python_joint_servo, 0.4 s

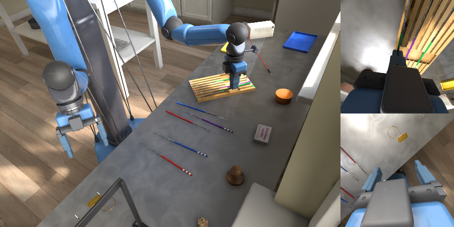R joints 36 -3 134 0 -112 -3, 365 -422 129, 26 -19 -95, -55 -83 1, 94. L joints -9 24 84 -2 -106 -122, 576 148 44, 3 3 -100, -77 64 0, 4. Torso joints 662. Camera 877 -632 683, -47 55 -69, 82 57 -10
right.servo_j([0.629, -0.061, 2.340, 0.002, -1.951, -0.047])
right.gripper.move(0.094)
left.servo_j([-0.151, 0.415, 1.457, -0.035, -1.848, -2.127])
left.gripper.move(0.004)
torso.move(0.662)

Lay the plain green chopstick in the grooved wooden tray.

right.servo_j([0.629, -0.061, 2.340, 0.001, -1.951, -0.046])
left.servo_j([-0.135, 0.417, 1.449, -0.041, -1.837, -2.200])
left.gripper.move(0.000)
